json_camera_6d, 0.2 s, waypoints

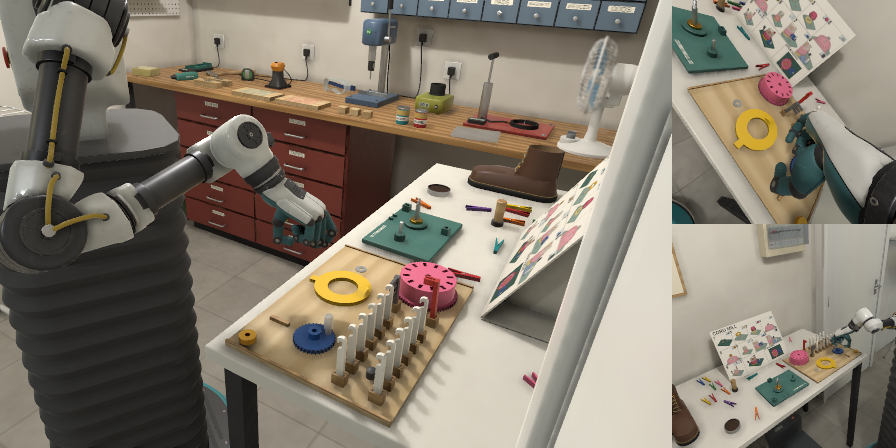R -59 44 851, -5 89 45, 99 9 -8, 20, tips 16 23 107, 17 71 108, 6 44 74, -10 40 66, -21 39 60. Base. Camera 535, 5 -89 -45
{"arm": {"position": [-0.059, 0.044, 0.851], "rotation": [0.116, -0.439, 0.891, 0.992, 0.095, -0.083], "gripper": 0.020, "thumb": [0.016, 0.023, 0.107], "index": [0.017, 0.071, 0.108], "middle": [0.006, 0.044, 0.074], "ring": [-0.010, 0.040, 0.066], "little": [-0.021, 0.039, 0.060]}, "base": [0.000, 0.000, 0.000]}

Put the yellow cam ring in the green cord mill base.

{"arm": {"position": [-0.060, 0.044, 0.851], "rotation": [0.116, -0.439, 0.891, 0.992, 0.093, -0.083], "gripper": 0.020, "thumb": [0.016, 0.023, 0.107], "index": [0.016, 0.072, 0.108], "middle": [0.005, 0.044, 0.074], "ring": [-0.010, 0.040, 0.065], "little": [-0.021, 0.039, 0.059]}, "base": [0.009, -0.017, 0.071]}
